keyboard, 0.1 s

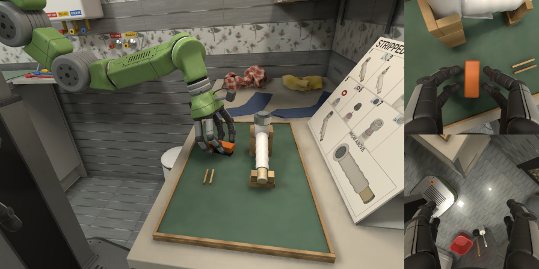R -248 223 136, 13 99 1, 45 -5 -89, 126, tips 18 -74 147, 18 74 147, -18 74 147, -18 -74 147. L 28 322 541, 29 94 -18, -53 0 -85, 41, tips 18 28 146, 18 -28 146, -18 -28 146, -18 29 146. Base. Camera 360, -3 47 88, 100 7 0

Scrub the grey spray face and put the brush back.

L> r8
